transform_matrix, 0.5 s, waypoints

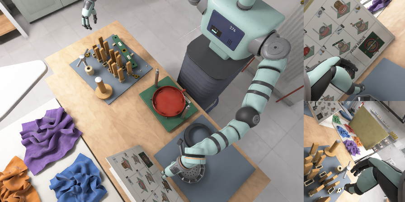R 554 -460 258, 0 0 -100, 94 34 0, 32, tips 13 17 105, 20 62 106, 5 62 105. L 689 307 63, -6 0 -100, -100 4 6, 36, tips 13 -15 104, 20 -64 105, 5 -63 105. Base. Camera 800 266 952, -28 -28 -92, -77 64 4
right matrix: -0.342 0.940 0.001 0.554 0.940 0.342 -0.003 -0.460 -0.003 0.000 -1.000 0.258; gripper: 0.032; thumb: 0.013 0.017 0.105; index: 0.020 0.062 0.106; middle: 0.005 0.062 0.105
left matrix: -0.044 -0.997 -0.056 0.689 -0.999 0.044 0.004 0.307 -0.001 0.056 -0.998 0.063; gripper: 0.036; thumb: 0.013 -0.015 0.104; index: 0.020 -0.064 0.105; middle: 0.005 -0.063 0.105
base: 0.000 0.000 0.000

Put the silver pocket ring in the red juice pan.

right matrix: -0.342 0.940 0.001 0.554 0.940 0.342 -0.003 -0.460 -0.003 0.000 -1.000 0.257; index: 0.020 0.062 0.105
left matrix: -0.018 -0.999 -0.050 0.671 -1.000 0.018 0.000 0.342 0.001 0.050 -0.999 0.078; thumb: 0.013 -0.014 0.104
